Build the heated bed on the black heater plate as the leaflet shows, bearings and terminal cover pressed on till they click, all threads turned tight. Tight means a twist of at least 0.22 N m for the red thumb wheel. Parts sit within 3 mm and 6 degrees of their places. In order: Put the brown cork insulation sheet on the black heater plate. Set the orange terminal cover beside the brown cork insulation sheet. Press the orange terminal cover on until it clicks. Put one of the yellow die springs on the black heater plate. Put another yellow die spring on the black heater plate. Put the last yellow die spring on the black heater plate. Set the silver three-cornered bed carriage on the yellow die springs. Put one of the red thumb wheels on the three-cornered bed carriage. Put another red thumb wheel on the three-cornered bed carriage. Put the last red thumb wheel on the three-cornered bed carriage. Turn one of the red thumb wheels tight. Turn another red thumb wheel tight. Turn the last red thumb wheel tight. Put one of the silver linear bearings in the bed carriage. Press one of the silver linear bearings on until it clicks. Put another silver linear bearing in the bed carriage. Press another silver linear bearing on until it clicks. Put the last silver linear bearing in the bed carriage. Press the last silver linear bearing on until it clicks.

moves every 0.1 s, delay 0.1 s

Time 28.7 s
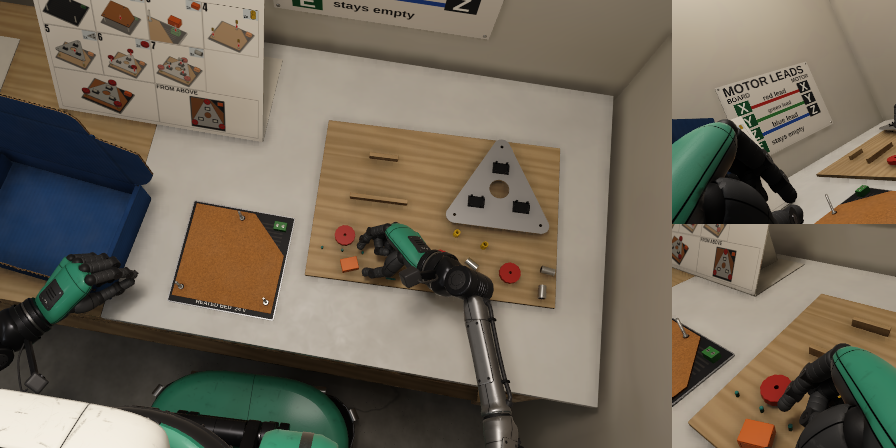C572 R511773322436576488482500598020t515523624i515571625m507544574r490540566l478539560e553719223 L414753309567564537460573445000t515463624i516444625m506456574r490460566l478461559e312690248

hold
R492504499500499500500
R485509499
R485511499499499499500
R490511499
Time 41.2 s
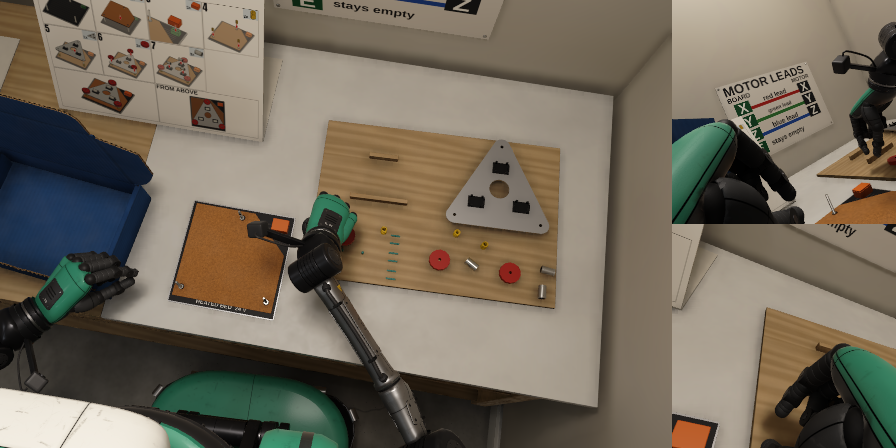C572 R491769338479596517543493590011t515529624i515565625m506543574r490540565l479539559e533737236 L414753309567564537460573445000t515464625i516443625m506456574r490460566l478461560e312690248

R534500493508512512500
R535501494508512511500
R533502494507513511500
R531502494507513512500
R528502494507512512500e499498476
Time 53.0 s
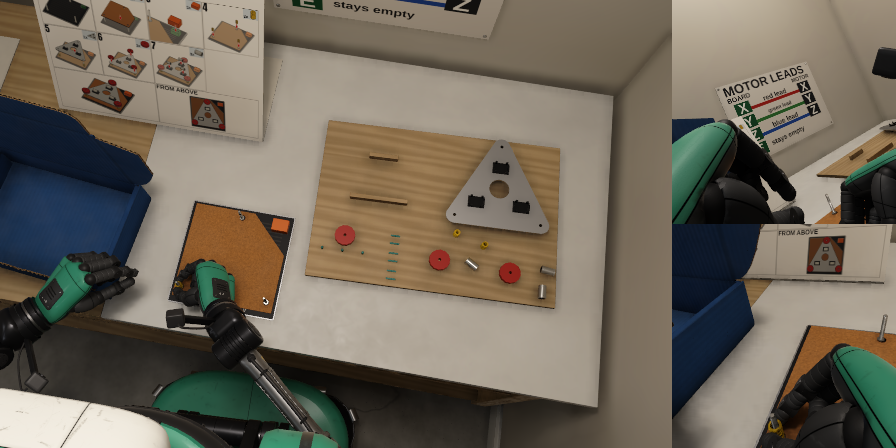C572 R429779311431572510514500599002t516534624i516556626m506545564r490542556l478541551e515746219 L414753309567564537460573445000t515464625i516443625m506456574r490460566l478461560e312690248

Rt500499500i500501500
Rt500498500i500502500
Rt500498500i499502500
Rt500495500i499506500m500500502r500499501l500499501
Rt500497500i499506500m500498504r500499504l500499504
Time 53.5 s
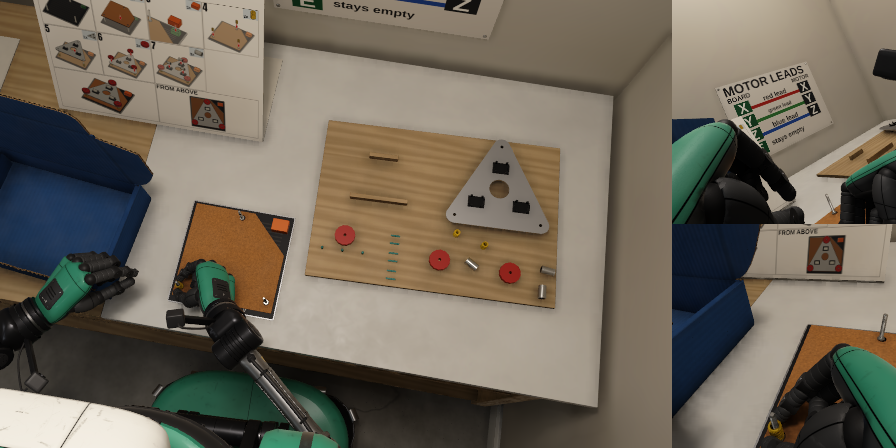C572 R428779311431572510514500599006t516531624i516558626m506545564r490542556l478541551e515746219 L414753309567564537460573445000t515464625i516443625m506456574r490460566l478461560e312690248

Rt500499500m500499503l500499503
Rm500498505r500499507l501498504
Rm500498504l501498503
Rt499501500m500499504r500499505l501499503
Rr500500502
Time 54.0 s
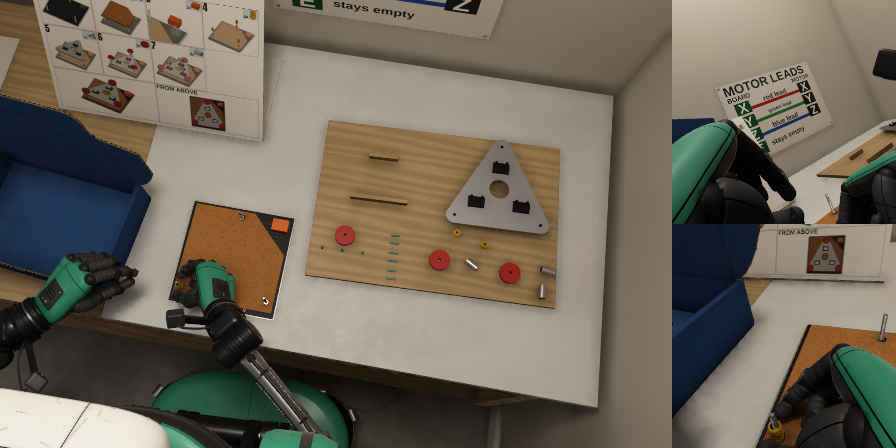C572 R428779311431572510514500599009t516529624i515564626m507542570r490540564l479539557e515746219 L414753309567564537460573445000t515464625i516443625m506456574r490460566l478461560e312690248

Rm500501502l500500502
hold
R501498499m500501502l500500501
R506491499
R515482499500501500500t500499500i500501500
R530476501500504500500m499501501
R541475503499508499500e523490489
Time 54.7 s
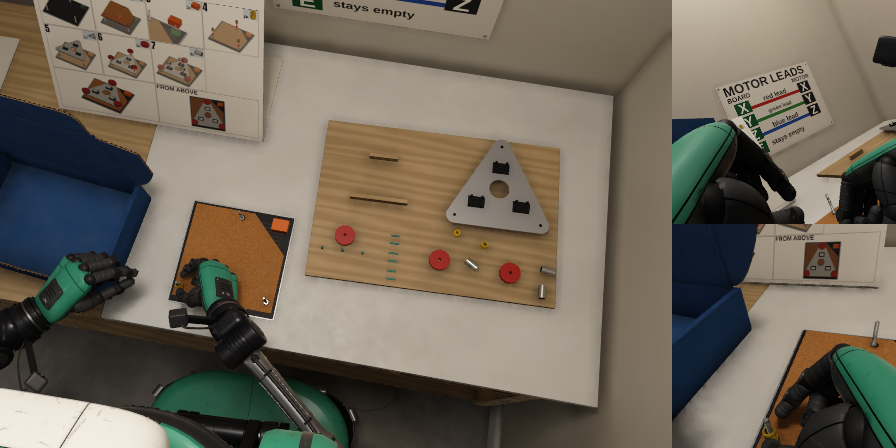C572 R431776311432572510515500599009t515530624i515564626m507543573r490540566l478539559e517746218 L414753309567564537460573445000t515464625i516443625m506456574r490460566l478461560e312690248

R544484503499511499500e520489487
R543493503499511499500e516490485
R545498504499511498500e515489484
R549500505499511498500
R552500505499511499500
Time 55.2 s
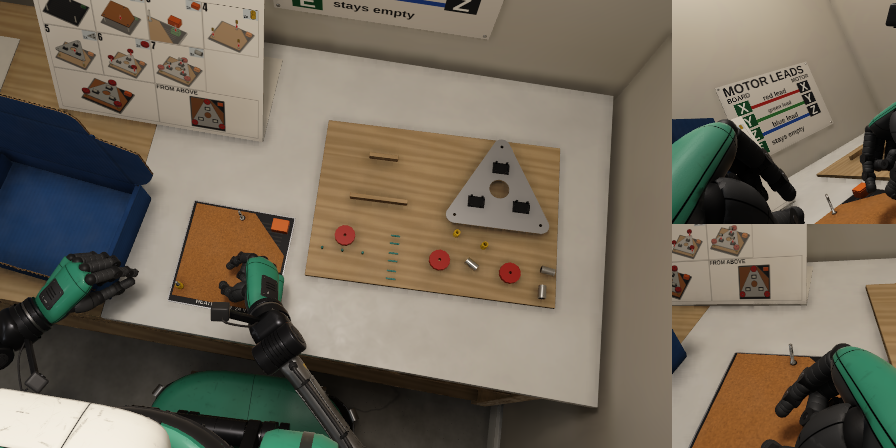C572 R457768314437574522534501594011t515529624i515565626m506544574r490540566l478539559e529738209 L414753309567564537460573445000t515464625i516443625m506456574r490460566l478461560e312690248

R552500504498511499500
R552500504499511498500
R551500505499512498500
R551500505499512498500e513487491
R551500505499511499500
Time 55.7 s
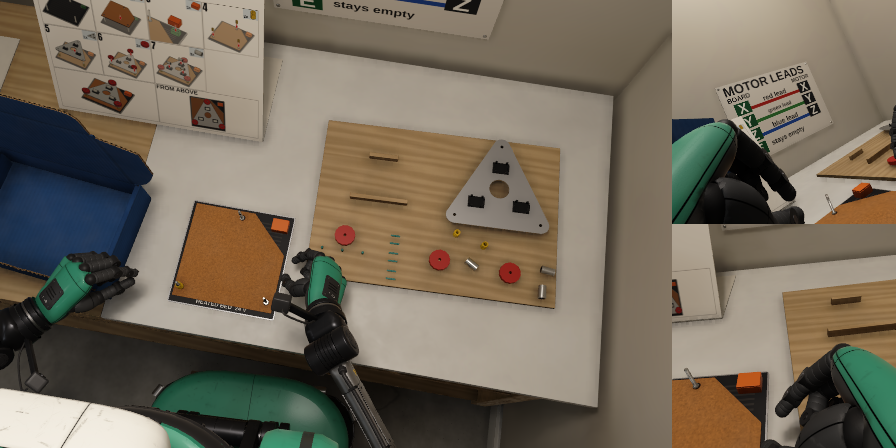C572 R482768316443576532550502586011t515529624i515565626m506544574r490540566l478539559e535732203 L414753309567564537460573445000t515464625i516443625m506456574r490460566l478461560e312690248

R552501505499511499500
R552500505499511498500
R551500504499511498500
R551500504499511498500e507491497
R551499505499512499500e507492499
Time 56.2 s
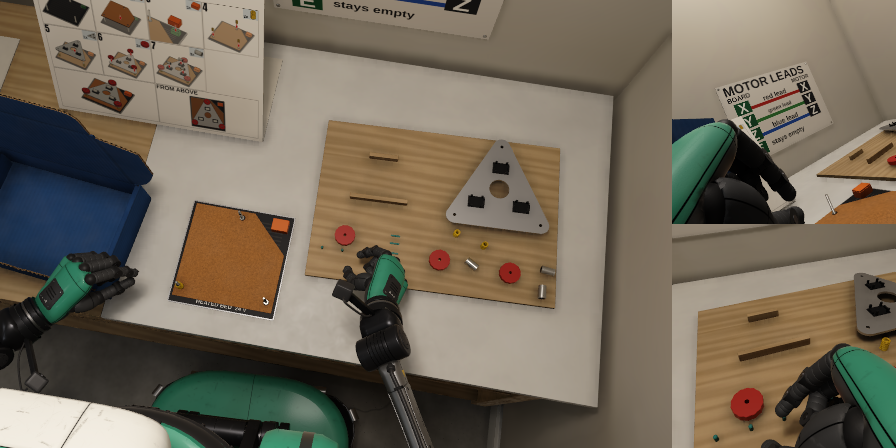C572 R512769319453578542568502573011t515529624i515565626m506544574r490540566l478539559e542725199 L414753309567564537460573445000t515464625i516443625m506456574r490460566l478461560e312690248

R551499505498512498500
R551500505498511498500
R551500505499511498500
R551499505499511499500e505497505
R549499505499511499500e506497507
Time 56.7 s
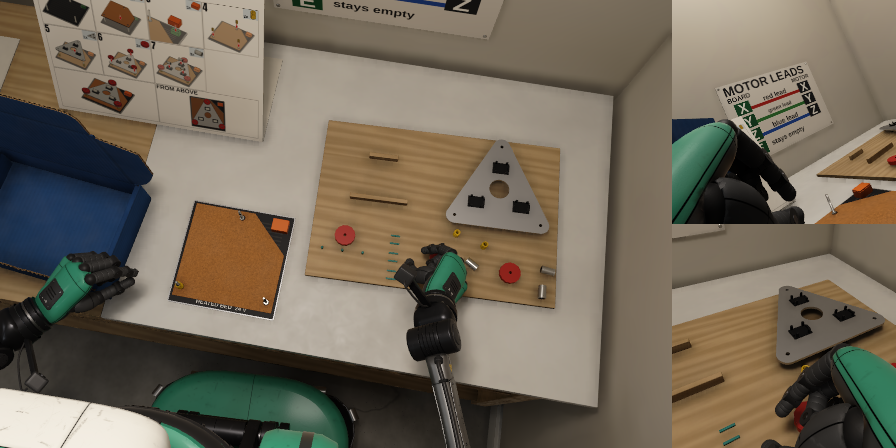C572 R537769322463580548580502559011t515529624i515565626m506544574r490540566l478539559e544723200 L414753309567564537460573445000t515464625i516443625m506456574r490460566l478461560e312690248

R546500505499511498500e504499508
R543502504499511498500e502502509
R543505504499510498500e501503510
R541509504499509498500e501504511
R526507502500506499500e501502508
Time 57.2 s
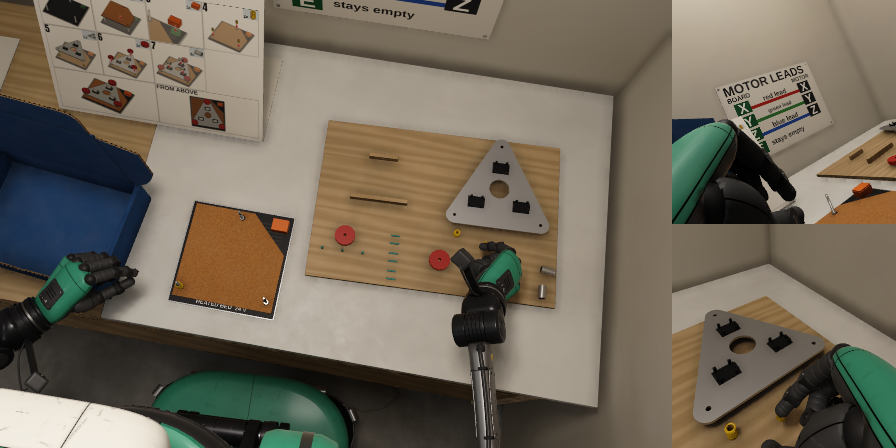C572 R563770325475582552590501543011t515529624i515565626m506544574r490540566l478539559e547722204 L414753309567564537460573445000t515464625i516443625m506456574r490460566l478461560e312690248

Re500501502
R500500500
hold
R499500501
R496505507
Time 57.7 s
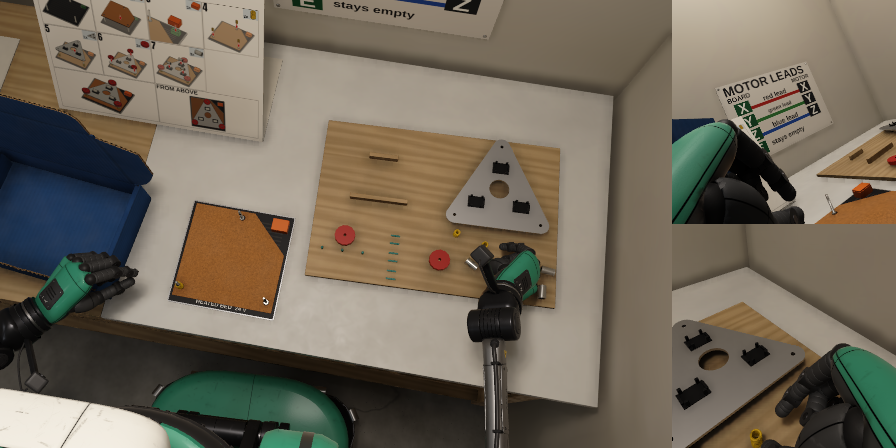C572 R569772326478582553592500538011t515529624i515565626m506544574r490540566l478539559e547722206 L414753309567564537460573445000t515464625i516443625m506456574r490460566l478461560e312690248

R494510512
R495511511
R496510508
R498510503
R499508501
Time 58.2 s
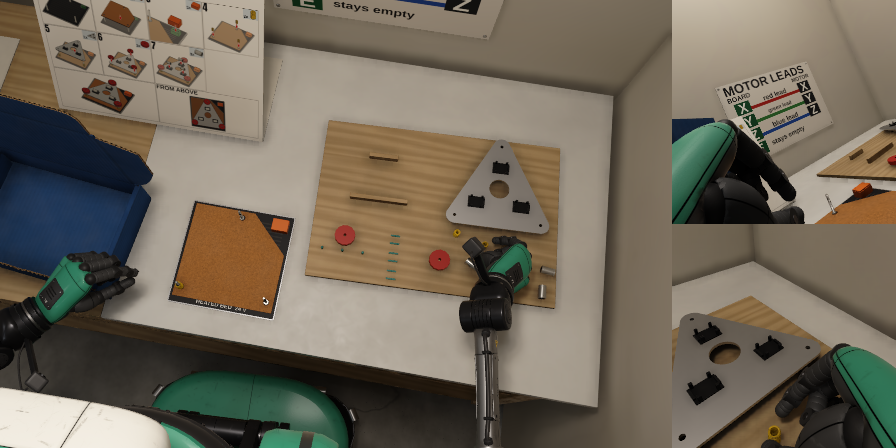C572 R567776330478582553592500538011t515529624i515565626m506544574r490540566l478539559e545726211 L414753309567564537460573445000t515464625i516443625m506456574r490460566l478461560e312690248

R500506499
R500503500
hold
hold
Rt500503500i500496500
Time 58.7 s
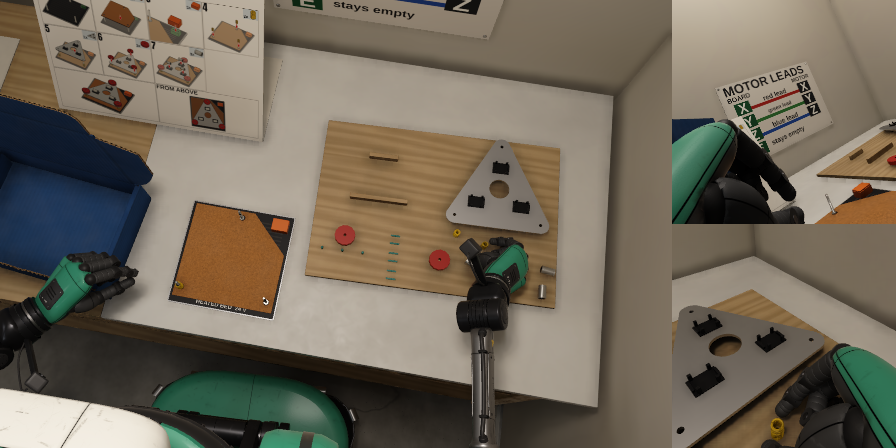C572 R567779330478582553592500538011t515529624i515565626m506544574r490540566l478539559e544727211 L414753309567564537460573445000t515464625i516443625m506456574r490460566l478461560e312690248

Rt500505500i500494500
Ri500494500
Rt500504500i501494500
Rt500504500i501494500
Rt500504500i501493500
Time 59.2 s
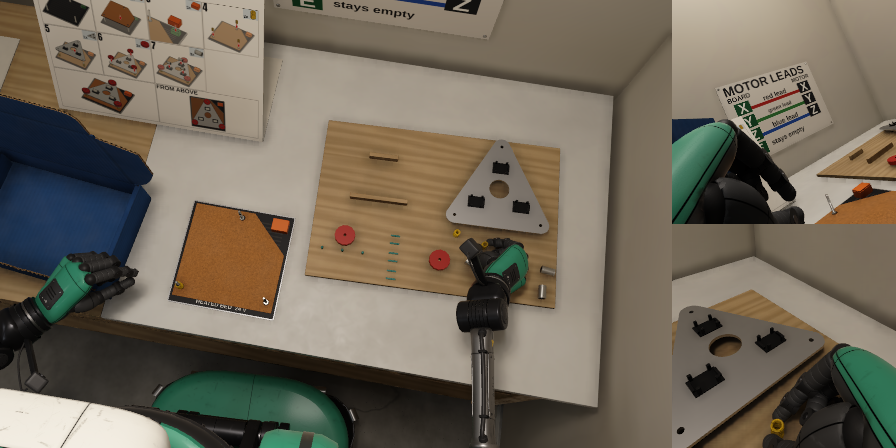C572 R567779330478582553593500538003t515534624i516558626m506544574r490540566l478539559e544727211 L414753309567564537460573445000t515464625i516443625m506456574r490460566l478461560e312690248

Rt501503499i501495498
Rt501507497i501492496m501500497r500500498l501501498
Rt501508497i501492496r500500497
Rt501510497i501491497m500500497l501501497
Rm500500497r500500497
